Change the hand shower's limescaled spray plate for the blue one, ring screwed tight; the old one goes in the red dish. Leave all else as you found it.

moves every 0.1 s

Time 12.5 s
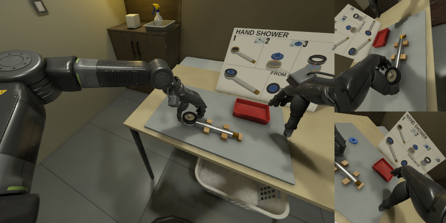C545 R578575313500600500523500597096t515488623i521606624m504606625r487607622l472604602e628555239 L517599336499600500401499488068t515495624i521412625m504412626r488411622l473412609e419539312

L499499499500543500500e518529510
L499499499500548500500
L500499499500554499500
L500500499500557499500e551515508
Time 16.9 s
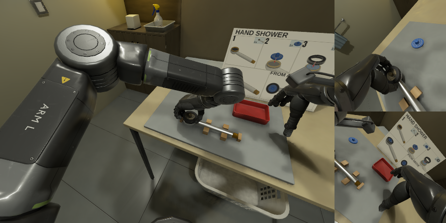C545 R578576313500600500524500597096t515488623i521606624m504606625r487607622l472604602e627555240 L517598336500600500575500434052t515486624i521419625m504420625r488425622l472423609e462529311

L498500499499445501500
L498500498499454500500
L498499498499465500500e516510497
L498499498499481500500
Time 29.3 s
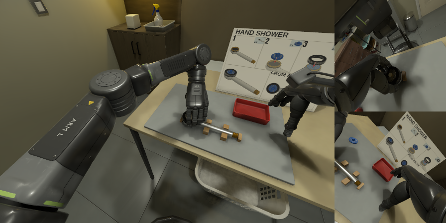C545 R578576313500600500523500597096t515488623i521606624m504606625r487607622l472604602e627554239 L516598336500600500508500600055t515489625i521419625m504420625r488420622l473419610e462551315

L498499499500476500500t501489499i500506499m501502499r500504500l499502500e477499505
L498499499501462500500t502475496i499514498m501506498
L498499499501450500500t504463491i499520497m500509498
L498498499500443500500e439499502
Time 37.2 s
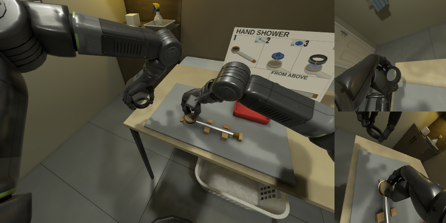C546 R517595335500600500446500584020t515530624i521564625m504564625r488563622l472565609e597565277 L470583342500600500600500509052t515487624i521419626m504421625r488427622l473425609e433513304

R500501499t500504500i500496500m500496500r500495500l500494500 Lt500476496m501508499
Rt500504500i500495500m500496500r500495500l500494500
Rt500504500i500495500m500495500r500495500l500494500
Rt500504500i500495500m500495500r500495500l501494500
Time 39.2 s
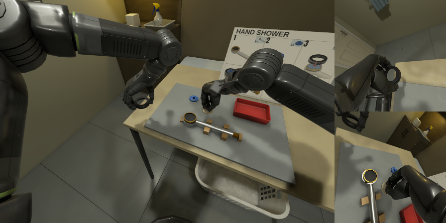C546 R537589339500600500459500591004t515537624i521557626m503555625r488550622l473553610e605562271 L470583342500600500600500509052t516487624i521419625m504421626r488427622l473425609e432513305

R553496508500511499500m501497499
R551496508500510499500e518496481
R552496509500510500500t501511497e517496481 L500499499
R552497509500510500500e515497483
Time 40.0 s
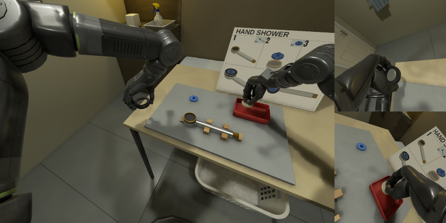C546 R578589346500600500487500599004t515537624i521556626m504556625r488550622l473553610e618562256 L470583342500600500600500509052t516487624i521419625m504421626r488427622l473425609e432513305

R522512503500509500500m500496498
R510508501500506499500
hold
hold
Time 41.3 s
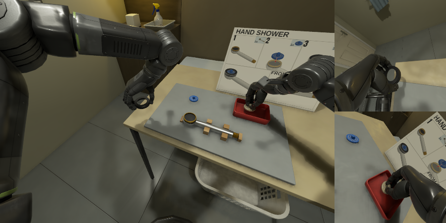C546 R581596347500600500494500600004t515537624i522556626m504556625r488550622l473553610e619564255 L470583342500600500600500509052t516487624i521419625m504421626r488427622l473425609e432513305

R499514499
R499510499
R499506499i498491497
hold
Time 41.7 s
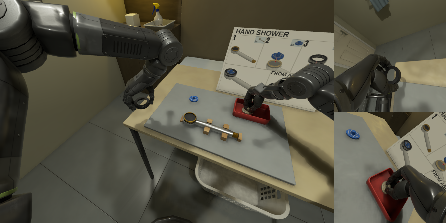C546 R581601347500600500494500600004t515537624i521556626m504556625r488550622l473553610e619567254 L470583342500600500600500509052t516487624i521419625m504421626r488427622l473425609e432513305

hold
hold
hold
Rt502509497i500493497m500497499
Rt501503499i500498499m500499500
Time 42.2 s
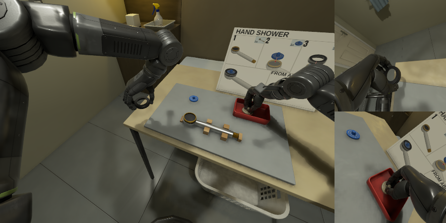C546 R581601347500600500494500600004t515537624i521557626m504555625r488550622l473553610e619567254 L470583342500600500600500509052t516487624i521419625m504421626r488427622l473425609e433513305

Rt500499500i500501500m500501500r500501500l500501500
R499498499500499500500t500499500i500502500m500502500r500502500l500502500
R499490499t500499500i500502500m500502500r500503500l500503500
R498481500500498500500t500498500i500503500m500503500r500503500l500503500e499490503
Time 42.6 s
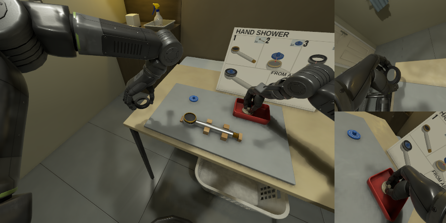C546 R581600347500600499493501600008t515535624i521559626m504557625r488552622l473554610e619566254 L470583342500600500600500509052t516487624i521419625m504421626r488427622l473425609e432513305

R489473505501496500500t500495500i499506500m500506500r500507500l500506500e495486510
R478473509500494500500t500490500i500510500m500511500r500513500l501511500
R464482515500493500500r500511500l500510500
R455492520500493500500r500509500l501508500
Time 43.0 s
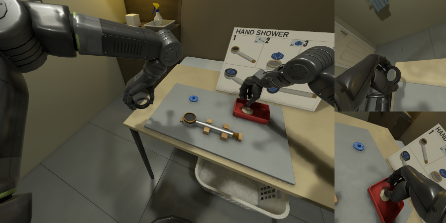C545 R573591351500600500486500599025t515527624i521568626m504567625r488564622l473565610e615562261 L470583342500600500600500509052t516487624i521419625m504421626r488427622l473425609e432513305

R450499522500493500500r500506500l499507500
R450499522500493500500
R450498521501493500500
R451498520501493500500e465495527
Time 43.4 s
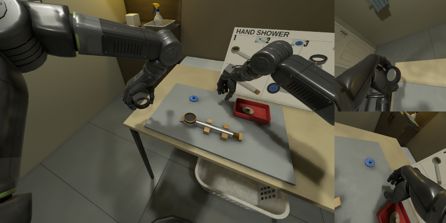C546 R553591360500600499476501597029t515525624i521569626m504569625r488569622l472571610e602562273 L470583342500600500600500509052t516487624i521419625m504421626r488427622l473425609e433513304

R450499521501492500500e462494526
R452501521501493500500
R456507519501493500500
R464512515501493500500
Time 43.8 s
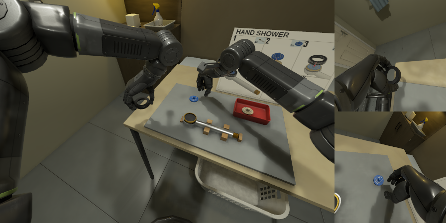C546 R534592369500600500465500594029t515525624i521569626m504569625r488570622l472571610e586560283 L470583342500600500600500509052t516487624i521419625m504421626r488427622l473425609e433513305

R476514510500493500500
R485513506500493500500
R493508502
Lt500477496i500515498
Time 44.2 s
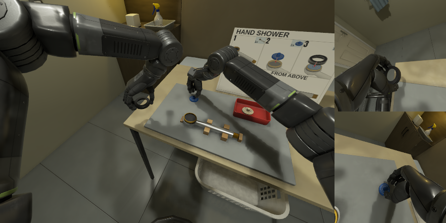C546 R526598372500600499457501590029t515525624i521569626m504569625r488570622l472571610e579563286 L470583342500600500600500509052t516487624i521419625m504421626r488427622l473425609e433513304

hold
hold
hold
hold
hold
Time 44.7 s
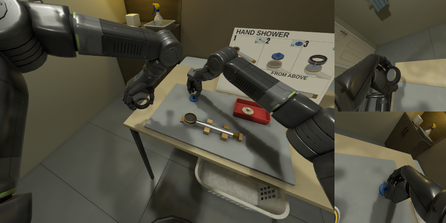C546 R526598372500600500457501590029t515525624i521569626m504569625r488570622l472571610e579563286 L470583342500600500600500509052t514487624i522419625m504420626r488427622l473425609e433513304

hold
Lt502477496m500509497
R501498499
R502498499
hold
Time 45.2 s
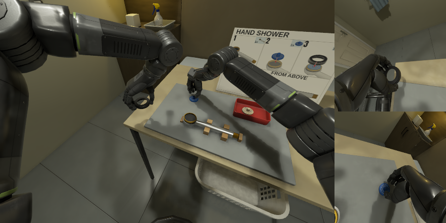C546 R526598372500600500457501590029t515525624i521569626m504569625r488570622l472571610e579563286 L470583342500600500600500509052t515487624i522419625m504421625r488427622l473425609e433513304

Lt503475496i499516498
R500499498
R500500498t500504500i500496500m500497500r500497500l500497500
R501505499t500506500i500494500m500495500r500494500l500495500
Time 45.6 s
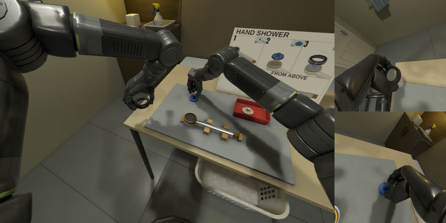C546 R526598372500600500457500590028t515525624i521569626m504569625r488569622l472571610e579563286 L470583342500600500600500509052t516487624i522419625m504421625r488427622l473425609e433513304

R502510499i500494500l500494500
R502511499t500505500i500494500m500495500r500494500l500494500
R501508499t500504500i500494500m500495500r500494500l501494500
Rt500504500i500494500m500495500r500494500l501494500
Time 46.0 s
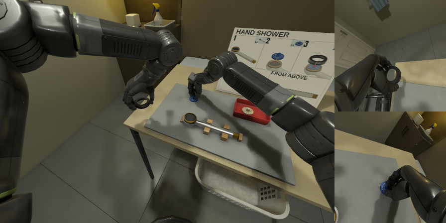C546 R527602372500600500457500590014t515532624i521561626m504562625r488561622l472563610e579565286 L470583342500600500600500509052t516487624i522419625m504421625r488427622l473425609e433513304

Rt500504500i500493500m500495500r500494500l500494500
Rt500499500i500493500m500495500r500494500l500494500
Rt500499500i500496500m500495500r500494500l500494500
Ri500499499m500495500r500495500l500495499
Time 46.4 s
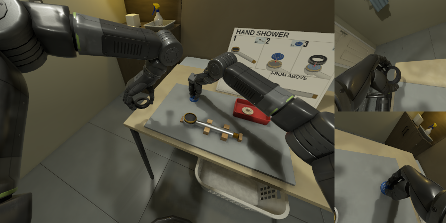C545 R527602373500600500457500590009t515532625i521556627m504556625r487554622l472556610e580565286 L470583342500600500600500509052t516487624i522419625m504421625r488427622l473425609e433513305

Rm500495500
Rt501506498i500494498m500500499r500495499l500496500
Rt501511497i499490498m501500499
R501496499
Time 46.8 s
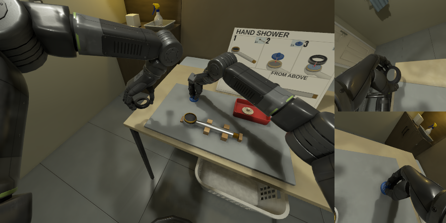C546 R527602372500600500457500590006t515534624i521555626m504553625r487548621l472551610e580565286 L470583342500600500600500509052t516487624i522419625m504421625r488427622l473425609e433513305

R500493499t501511497i499490497 Lt501475496
R500485499t502511497m500499499
R500480499m500498499
R500484499t503512497
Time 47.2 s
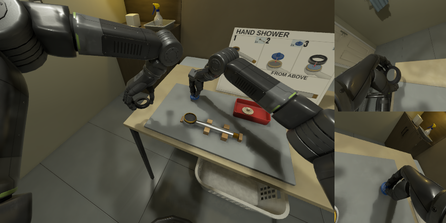C546 R527598372500600500457501590005t514534624i521554627m504554625r487547621l472550610e579563286 L470583342500600500600500509052t516487624i522419625m504421625r488427622l473425609e433513304

R500493498i499490496
hold
hold
R497491486500498500500t504512496e509495497
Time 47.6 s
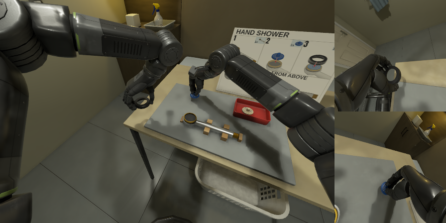C546 R527596372500600500457501590004t514535624i521554626m504554625r487547621l472550610e579562286 L470583342500600500600500509052t516487624i522419625m504421625r488427622l473425609e433513304

R493484472500497500500
R490481460501497500500
R489486454500497500500i499489496
R488491451499497501500
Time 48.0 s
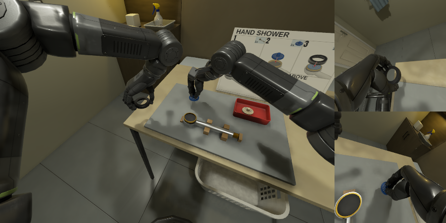C546 R524590361501600501454500589004t514535624i521554626m504554625r487547621l472550610e588561282 L470583342500600500600500509052t516487624i522419625m504421625r488427622l473425609e433513304

R488497452499497501500 Lt500474495m500508499
R488501456499497500500e516502491
R490503461499496500500
R492505471499496500500
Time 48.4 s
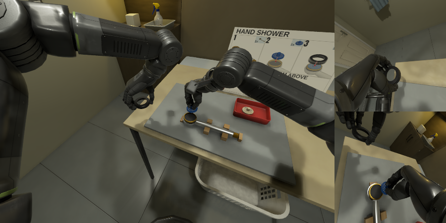C546 R519589341500600500450500586004t514535624i522554626m504554625r487547621l472550610e595561278 L470583342500600500600500509052t514487624i522419625m504420625r488427622l473425609e433513304

R495507480499497500500 Lt502475496m501509498
R497505490
R499502496500499500500
hold
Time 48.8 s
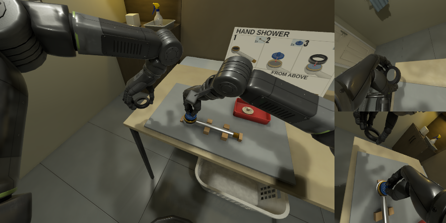C546 R517592335500600500448500585004t514535624i522554626m504554625r487547621l472550610e597563277 L470583342500600500600500509052t514487624i522419625m504420625r488427622l473425609e433513305

Lt503476496m500509498
hold
hold
hold
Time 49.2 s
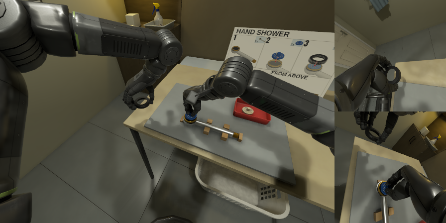C546 R517592335500600500447500585004t514535624i522554626m504554625r487547621l472550610e597563277 L470583342500600500600500509052t515487624i522419625m504421625r488427622l473425609e433513304

R499501499
R499504500
R499506500
R500505500
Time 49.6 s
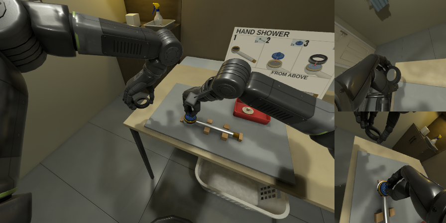C546 R517594336500600500447500585004t514535624i522554626m504554625r487547621l472550610e596564277 L470583342500600500600500509052t515487624i522419625m504421625r488427622l473425609e433513304

R500504499t505511497i498488496
R500503499
R500502499
hold
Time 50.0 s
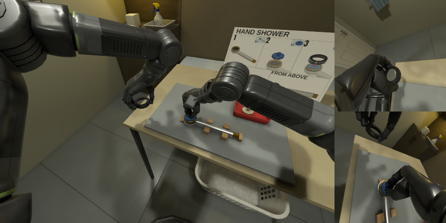C546 R517595336500600500447500585004t515534625i521554627m504553624r487547621l472550610e596565277 L470583342500600500600500509052t515487624i522419625m504421625r488427622l473425609e433513305

hold
Rt503510498i500492497
Rt501503499i500497499m500499500
Rt500499500i500501500m500501500r500501500l500501500
R500499499500499500500i499502500m500502500r500502500l500502500
R500491499t500498500i499502500m500503500r500503500l500503500
R502482498t500498500i499503500m500503500r500503500l500503500
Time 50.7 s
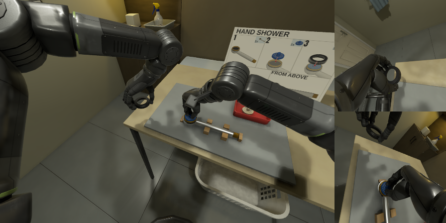C546 R517594336500600500446500584009t515532625i521556627m504554624r487549621l472552609e596565277 L470583342500600500600500509052t515487624i522419625m504421625r488427622l473425609e433513305

R512475494t500495499i500507499m500506500r500507500l500507500
R523475490t500491499i500515500m500512500r500518500l500517500 L502498498
R536480486500501500500t500492500i500513500m500512501r500517501l500515500 L515500496
R545486483t500496500i500507499l500509500 L530503495
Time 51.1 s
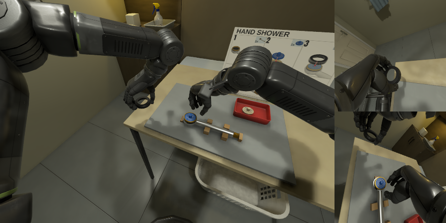C546 R525585333500600500447500584028t515524624i520568626m504565625r487565621l472566610e603561273 L472583342500600500600500509052t515487624i522419625m504421625r488427622l473425609e435513305

R550490482t501500500r500505500l500505500e534497468 L541506494
R550490482t500501500e532496466 L546506493
R549490481t500501500m500501500e530497464 L547506492
R548491481e528499463 L547506492
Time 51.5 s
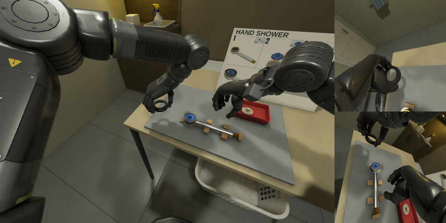C545 R545582326500600500447500585030t515524624i520569625m504569625r487569621l472571610e616560259 L490586340499600500600501509052t515487624i522419625m504421625r488427622l473425609e450517307

R547490482 L546506493
R548489482 L546507493
R547490482 L540507493e537520499
R544491483 L534506494e529524502
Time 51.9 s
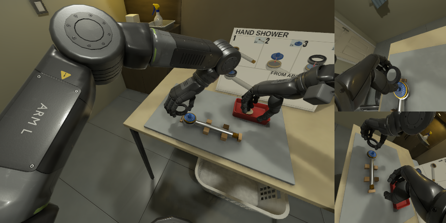C545 R565578318500600500447500585030t515524624i520569625m504569625r487569621l472571610e625560243 L508589337499600500600501509052t515487624i522419625m504421625r488427622l473425609e467523307

R536492486 L524506495e520525503
R528493489 L516505496e515519502
R515495493 L507503497
R505498497 L502501498
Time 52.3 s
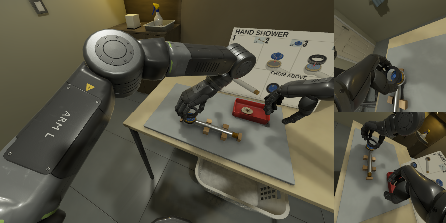C545 R578576314500600500447500585030t515524624i520569625m504569625r487569621l472571610e629559234 L516591336499600500600501509052t515487624i522419625m504421625r488427622l473425609e472530307

hold
hold
hold
hold
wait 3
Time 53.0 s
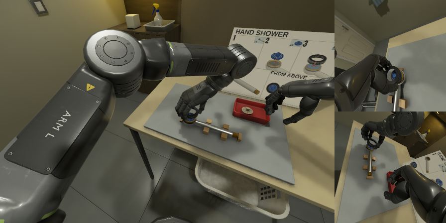C545 R578576314500600500447500585030t515524624i520569625m504569625r487569621l472571610e629559234 L517591336500600500600500509052t515487624i522419625m504421625r488427622l473425609e473530307

R497499500 L497499500
hold
hold
hold
L499505499
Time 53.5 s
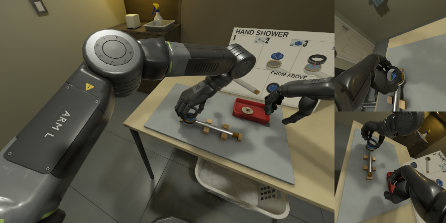C545 R577576314500600500447500585030t515524624i520569625m504569625r487569621l472571610e629559234 L516591336500600500600500509052t515487624i522419625m504421625r488427622l473425609e472530307

L499510499
L499512499e501513504
L499509499e499513504
L498507499
